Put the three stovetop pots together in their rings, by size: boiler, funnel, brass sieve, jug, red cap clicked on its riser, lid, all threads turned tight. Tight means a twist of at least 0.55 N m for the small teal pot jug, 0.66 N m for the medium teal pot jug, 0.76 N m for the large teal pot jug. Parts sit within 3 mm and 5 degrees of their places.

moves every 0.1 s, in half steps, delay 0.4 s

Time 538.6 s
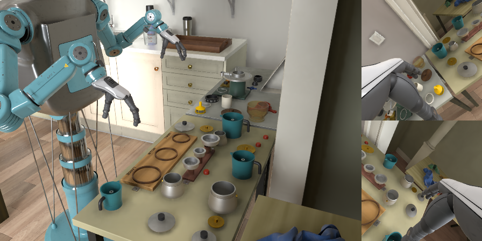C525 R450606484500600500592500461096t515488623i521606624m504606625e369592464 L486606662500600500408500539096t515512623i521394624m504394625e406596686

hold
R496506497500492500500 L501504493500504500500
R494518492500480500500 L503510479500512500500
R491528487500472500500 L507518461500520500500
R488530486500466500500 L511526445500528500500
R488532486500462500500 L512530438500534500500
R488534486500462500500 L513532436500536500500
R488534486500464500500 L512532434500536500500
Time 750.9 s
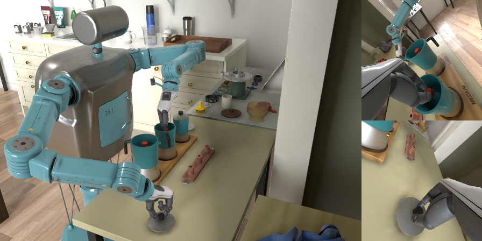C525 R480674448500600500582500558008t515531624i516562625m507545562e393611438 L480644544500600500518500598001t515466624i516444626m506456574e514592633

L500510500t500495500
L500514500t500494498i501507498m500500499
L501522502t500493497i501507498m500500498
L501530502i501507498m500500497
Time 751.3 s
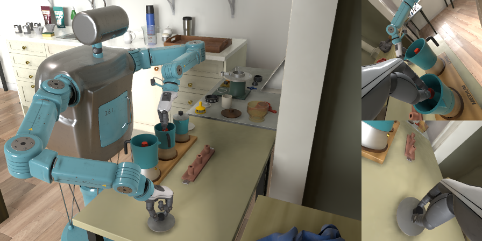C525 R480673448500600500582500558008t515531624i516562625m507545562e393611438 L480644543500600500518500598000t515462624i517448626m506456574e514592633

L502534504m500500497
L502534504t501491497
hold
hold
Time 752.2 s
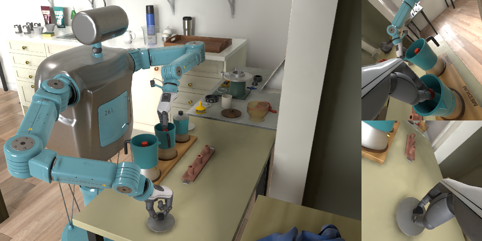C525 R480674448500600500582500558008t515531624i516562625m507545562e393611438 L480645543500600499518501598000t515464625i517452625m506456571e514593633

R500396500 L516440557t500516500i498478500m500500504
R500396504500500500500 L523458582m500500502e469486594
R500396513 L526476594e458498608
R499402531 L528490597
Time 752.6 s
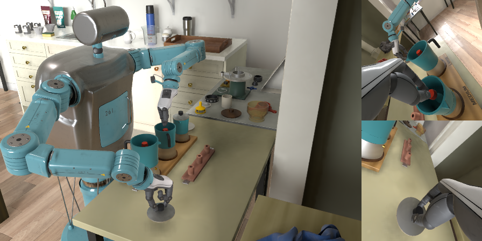C525 R480661448500600500582500558008t515531624i516562625m507545562e392608437 L480639544500600500518500598000t515464624i517449625m506456571e514590634

R501414553 L529496599
R500438575 L529500599
R500456590e513480500 L531502598
R498478600e516482501 L529502599
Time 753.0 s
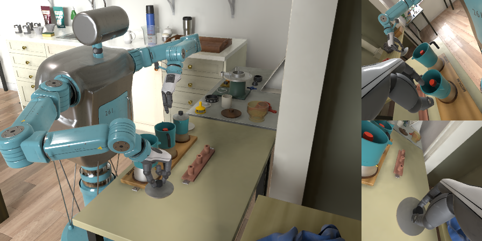C525 R480639449500600500582500558008t515531624i516562625m507545562e392602436 L485630559500600500518500598022t515479624i515428626m506456574e508587653

R498492605 L529502599
R499498606 L530512596
R502500607 L528526593
R502500607 L525548581
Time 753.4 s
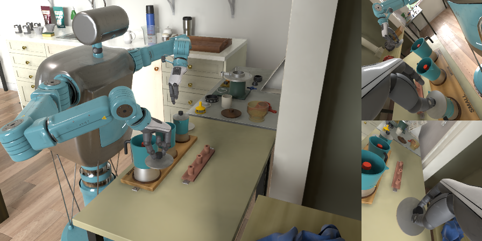C525 R480624464500600500582500558008t515531624i516562625m507545562e395597436 L491629581500600500518500598023t515480624i515427626m506456574e493593674

R499500606 L520568566
R498500605e561484518 L514586544
R501500606e568480523 L508596527e479510508
R501500606e577480532 L503596512
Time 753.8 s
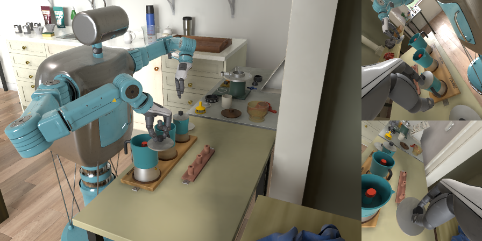C525 R480623486500600500582500558008t515531624i516562625m507545562e401595437 L497632601500600500518500598023t515480624i515427626m506456574e475597688

R499502606e580482538 L502586504
R499504606e581480546 L500566500
R498510605 L500544500
R500524593 L500522500
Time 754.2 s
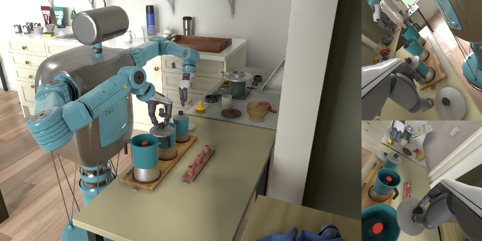C525 R480623509500600500582500558008t515531624i516562625m507545562e415592441 L500649612499600500518500598023t515480624i515427626m506456574e466599692

R499538578
R499542549
R499536522
R501522506
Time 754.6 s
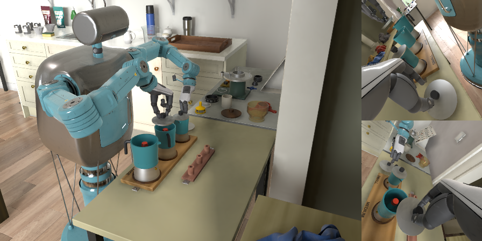C525 R480624532500600500582500558008t515531624i516562625m507545562e433588451 L500664612500600500518500598023t515480624i515427626m506456574e468599691

hold
hold
hold
R501508502 L499508498
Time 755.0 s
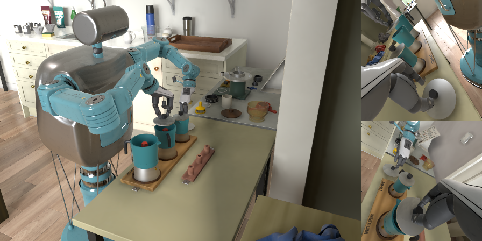C525 R480632543500600500582500558008t515531624i516562625m507545562e442591458 L500665612500600500518500598023t515480624i515427626m506456574e468599691

R504514503 L499516498t500498501i500504500
R504514503 L500532500t500495501i500505500
R501512502 L500544500499498498500t500495500
R498510501 L500536500i500504499
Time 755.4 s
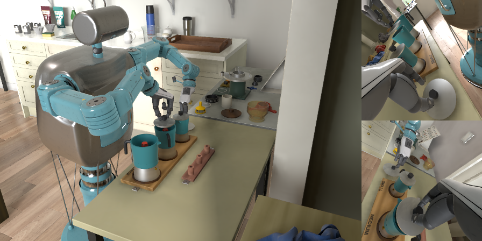C525 R480633544500600500582500558008t515531624i516562625m507545562e442592458 L500665612500600500518500598023t515480624i515427626m506456574e468599691

R500508500 L500518500500500500500t500492498i501508498m500500497
R502510499500502500500 L500506500t500496500i500505500m500500501
R500514500 L500502500t500497500m500500501
Lt500502501i500497501
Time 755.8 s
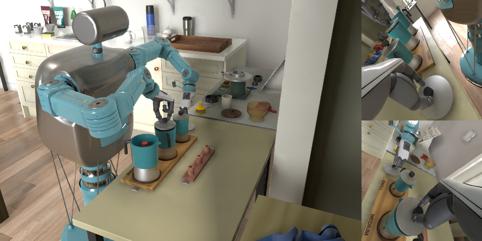C525 R480636544500600500582500558008t515531624i516562625m507545562e442594458 L500672612501600500517500599016t515476625i515431626m506456574e469600691

R500502500 Lt500498499i500501499m500500499
Lt501491498i501509498m500500497
Lt501489497i501511497
Lm500500497
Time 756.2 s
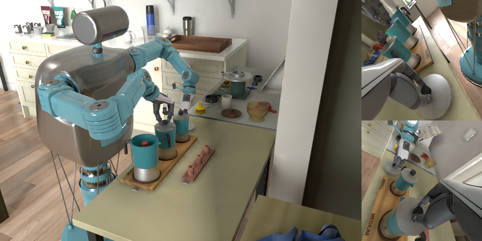C525 R480639544500600500582500557008t515531624i516562625m507545562e443595458 L500673612500600500517500599010t515471624i515436625m506457574e470600690

Lm500500497
Lm500500497
Lm500500497
Rt501508498i501493498 L500498500m500500497
Rt500503499i500498499 L500482500
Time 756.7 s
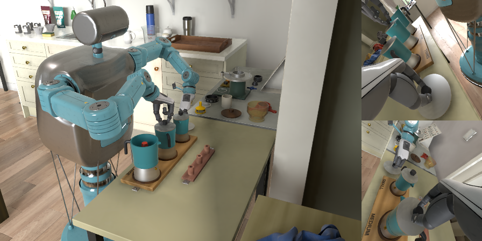C525 R480639544500600500582500557008t515531624i516562625m507545562e443595458 L500673612500600500517500599007t515470624i515438625m506456571e470600690

R500500500t500499500i500501500 L500462500m500500497
Rt500498500i500501500 L500434500500498500500
Rt500498500i500501500 L500410500500496500500m500500497
Rt500498500i500502500 L498396501500494500500
R500496500t500498500i500502500 L498390501
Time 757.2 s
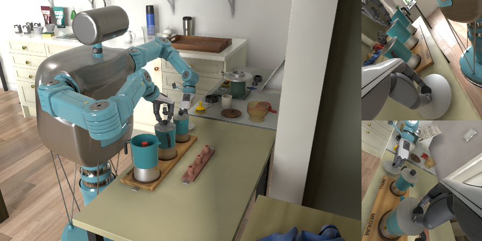C525 R480639544500600500582500557008t515531624i516563625m507545562e443595458 L500672612500600500517500599007t515470624i515438625m507456567e470600691

R500484500m500500501 L499388498501496502500t500491498m500499499e499504503
R498468496t500497500i500503500m500499505 L498390492499494503500
R494454478t500492500i500508500m500498507 L493394477498494501500
R488452455t500487500i500514500m500499509 L485404458500494500500
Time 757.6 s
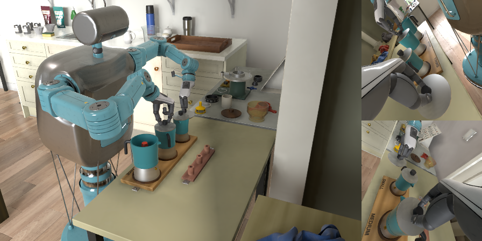C525 R480639544500600500582500557012t515528624i515565625m507545562e443595458 L500654612501600500514500599007t515470624i515438625m507456564e465598692

R479468426500502500500t500483500i500517500e434484449 L476424434500494500500
R474488406500504500500t500481500i500518500m500501505e410496436 L471446414501494502500
R472500398500504500500t500481500i500518500 L467470401501494502500
R471506396498504501500t500483500i500515500 L464488395
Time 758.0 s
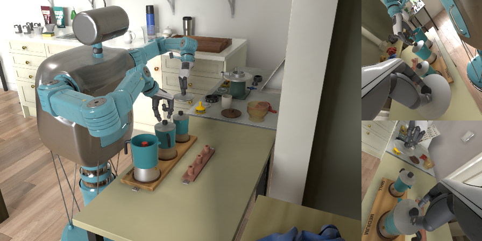C525 R480633542500600500582500557016t515525624i515569625m507544567e441592457 L499631610501600499511500599008t515470624i515438625m507455563e467598692

R471510396t500484499i500514499 L463496394498496501500e586464424
R471510396500502500500i500510498 L463500394498494501500e581460413
R469510397500504500500 L463500394497494499500e574460399
R471512396 L463502394498494501500e565462390
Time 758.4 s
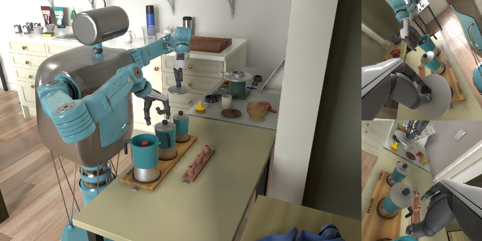C525 R475628524501600500583499555048t515504624i515590625m507544574e423591445 L494618593500600501506499600008t515470624i515438625m507455563e483593683

R474514397498504501500 L465500393498494501500
R473520400 L464500395
R474536406500502500500 L463500394497496499500
R476554416500504500500 L465500393498494501500e515464372
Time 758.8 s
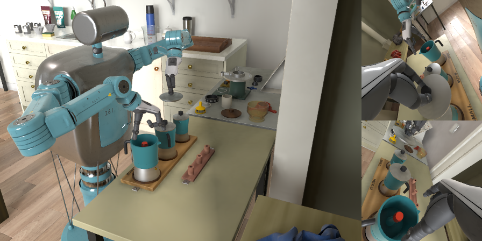C525 R468631502501600500585499553071t515489623i515605624m507544574e399595437 L486618571501600501503499600008t515470624i515438625m507455563e501585664

R481572436 L465500393498494501500
R489578457498504501500 L466500394499494498500
R494566478 L468504394499494498500
R498546492 L469510395498494501500
